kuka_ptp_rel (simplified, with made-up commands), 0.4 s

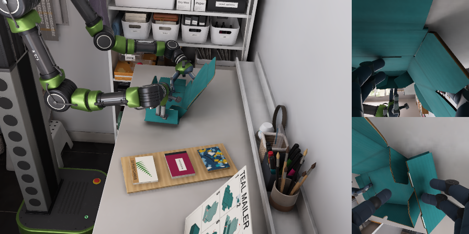R joints 7 9 95 67 -83 106, 574 -112 85, 19 46 -87, -27 -83 -49, 53, tips 0 -39 137, 12 38 138, -12 24 136. L joints 12 20 64 69 -57 157, 645 137 31, 2 -82 -57, 99 -5 12, 83, tips 0 50 146, 12 -50 147, -12 -49 146. Torso joints 747. Base. Camera 608 -1319 923, 0 81 -59, 100 3 5

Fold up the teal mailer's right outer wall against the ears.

R: PTP_REL {A1 -4.21, A2 0.68, A3 -0.39, A4 1.89, A5 1.81, A6 -0.82}
R: GRIP(56.6)
R: SET_middle({middle_x 0.0, middle_y 11.1, middle_z 1.8})
L: PTP_REL {A1 0.01, A2 0.03, A3 -0.07, A4 0.03, A5 0.01, A6 -0.05}
L: GRIP(85.5)
L: SET_index({index_x 0.0, index_y 0.1, index_z -1.1})
